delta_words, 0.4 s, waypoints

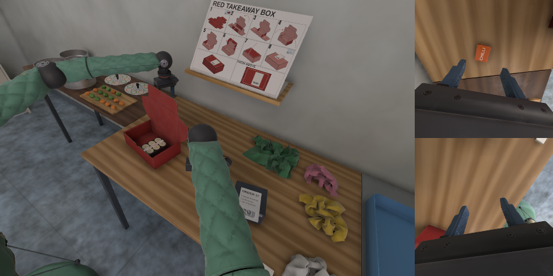R 14 569 401, 0 100 0, 3 0 -100, 64. L -190 566 967, 0 100 0, -80 0 -60, 70. Base. Camera 1475, 5 66 75, 100 -8 0

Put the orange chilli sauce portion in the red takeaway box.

R right 85 up 2 near 100 cw 19 close 6 L right 0 tipaway 0 B500500500
